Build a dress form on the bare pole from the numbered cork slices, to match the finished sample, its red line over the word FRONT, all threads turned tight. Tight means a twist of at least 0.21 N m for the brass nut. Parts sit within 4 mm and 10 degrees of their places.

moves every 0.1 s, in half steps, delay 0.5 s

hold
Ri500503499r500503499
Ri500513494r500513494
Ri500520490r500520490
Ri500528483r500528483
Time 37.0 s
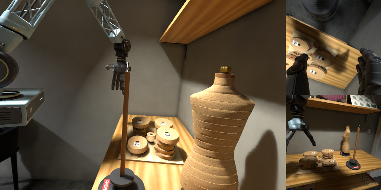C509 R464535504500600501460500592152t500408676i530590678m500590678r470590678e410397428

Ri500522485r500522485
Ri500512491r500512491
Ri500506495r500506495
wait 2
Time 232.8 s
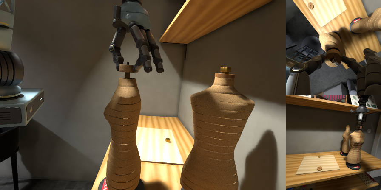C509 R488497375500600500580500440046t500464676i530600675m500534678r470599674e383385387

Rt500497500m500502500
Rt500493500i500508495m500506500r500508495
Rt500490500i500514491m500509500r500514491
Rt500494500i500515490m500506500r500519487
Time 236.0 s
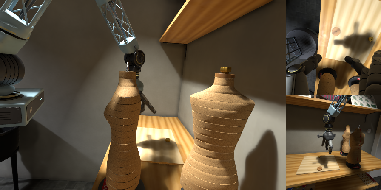C509 R487558453499600499599501516072t500451676i530622659m500546678r470622659e431402398

R498562534502490498500
R499534516
R502512506500498498500
hold
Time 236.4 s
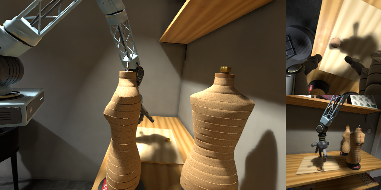C509 R488577467499600499595501530072t500451676i530622659m500546678r470622659e446414410

hold
hold
hold
hold
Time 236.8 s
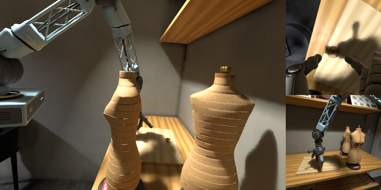C509 R487588474500600500594500535072t500451676i530622659m500546678r470622659e453424419

R500498498
hold
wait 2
R502534496e518522507
R504564494502500498500t500502500i500503498m500498500r500503497e529540521
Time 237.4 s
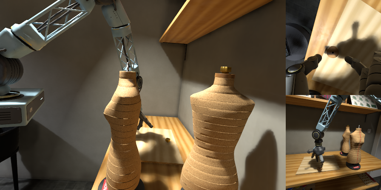C509 R488588474500600500593500536072t500451676i530622659m500546678r470622659e453423420

R504574494t500505500m500495500e529544529
R502554498t500507500m500493500e519532527
R500530500500500498500t500509500m500491500r500503497e511520519
R500516500t500510500m500490500
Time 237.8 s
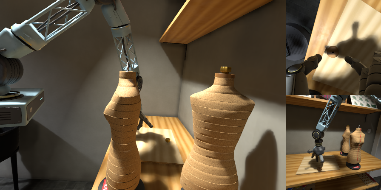C509 R488588474500600500593500536072t500451676i530622659m500546678r470622659e453423420

Rt500511500m500489500
Rt500501500m500488500
Rt500501499m500499500
Rt500507498i500497503m500495498r500502498
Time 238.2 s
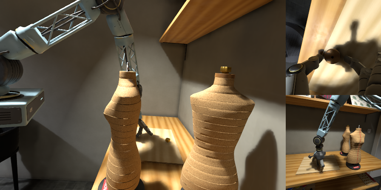C509 R488601473501600501593499536062t500456676i530624657m500541678r470621660e458431424

Rt500513497i500493506m500488496r500498501
Rt500517496i500493506m500482494r500495504
R502500500i500492506r500493505
R502498500t500517496i500492506m500482495r500495504
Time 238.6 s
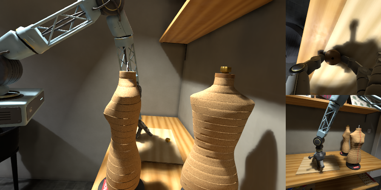C509 R488601473502600501593498536048t500460676i530625657m500532678r470621660e458432425

R502496500i500492506r500497502
R502492500i500492505
R502490500i500492505r500500499
R500486500i500492505r500501499
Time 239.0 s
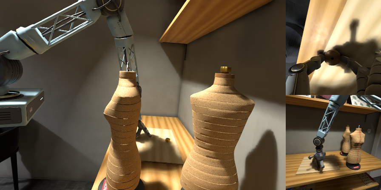C509 R488602473501600501593499536045t500461676i530618662m500530676r470614666e458432425

R500486498t500515497i500492505m500481495
R498488498t500512498i500493504m500483496
R498486500t500512498m500484496
R500486500t500512497m500488497
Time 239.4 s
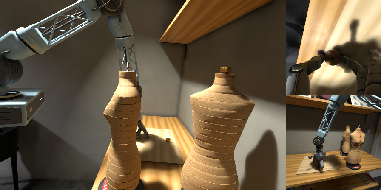C509 R488601473501600501593499535044t500463675i530608669m500530677r470606671e458432425

R500492500t500507498i500498501m500495499r500504497
Rt500506499i500498501m500497500
Rr500505497
Rt500507499m500494499
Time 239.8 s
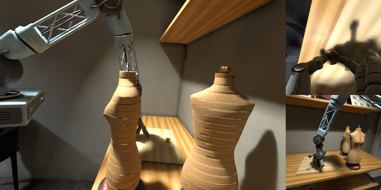C509 R488598473502600501593498536029t500470675i530600675m500523675r470603673e457430424

R500502500t500506499
R500510500t500504499i500500499m500495499r500504497
R500518500i500502498m500496499r500504497
R500516500t500503499i500505497m500497499r500505496
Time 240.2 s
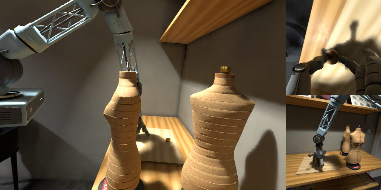C509 R488597473502600501593498536030t500471675i530598676m500524677r470602674e456429423

Ri500508496r500507495
Ri500507496r500508494
Rm500495499
Ri500501499r500506496
